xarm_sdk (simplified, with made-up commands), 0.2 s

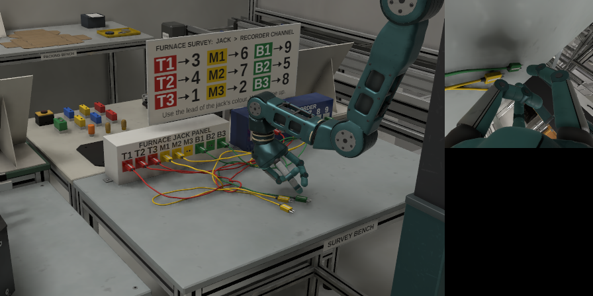R 325 47 36, -59 -37 -72, -61 -38 70, 37, tips 0 30 107, 22 12 153, -22 13 152. Base. Camera -703 1017 730, 76 -53 -39, -56 -82 3
arm.set_servo_cartesian([325.0, 46.7, 36.2, 135.9, -0.2, -58.3])
arm.set_gripper_position(211)
arm.move_thumb(0.0, 29.7, 106.7)
arm.move_index(21.5, 12.4, 152.6)
arm.move_middle(-22.1, 12.8, 152.1)
base.move(0.0, 0.0, 0.0)

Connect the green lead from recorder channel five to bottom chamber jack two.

arm.set_servo_cartesian([323.3, 47.0, 17.1, 135.9, -0.2, -53.8])
arm.set_gripper_position(212)
arm.move_thumb(0.0, 29.6, 106.7)
arm.move_index(21.7, 12.4, 152.5)
arm.move_middle(-22.0, 13.1, 152.0)
base.move(0.1, 0.0, 0.0)
